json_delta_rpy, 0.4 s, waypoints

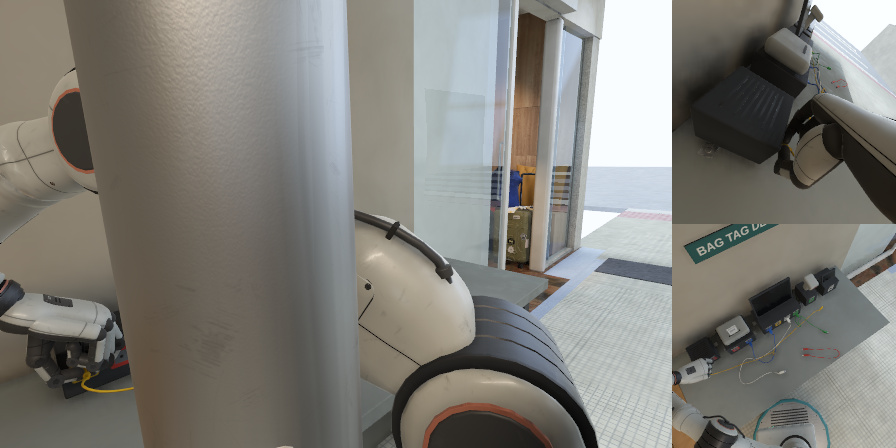R 526 460 888, 7 2 -100, 42 -91 1, 0, tips 24 55 154, 27 79 157, 9 64 89, -14 61 79, -31 59 72. Base. Camera -144 155 1268, 95 -23 -20, -24 -97 -5

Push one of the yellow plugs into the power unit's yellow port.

{"arm": {"position": {"x": -2.9, "y": -0.9, "z": 0.4}, "rotation": {"roll": -0.2, "pitch": 0.6, "yaw": 0.1}, "thumb": {"thumb_x": -1.4, "thumb_y": -2.9, "thumb_z": 0.0}, "index": {"index_x": -1.2, "index_y": 3.1, "index_z": 0.1}, "middle": {"middle_x": 0.0, "middle_y": 0.0, "middle_z": -0.1}, "ring": {"ring_x": -0.2, "ring_y": 0.4, "ring_z": -0.4}, "little": {"little_x": 0.9, "little_y": -1.0, "little_z": 0.7}}, "base": {"forward": -0.5, "left": -0.1, "turn_left": 0.0}}
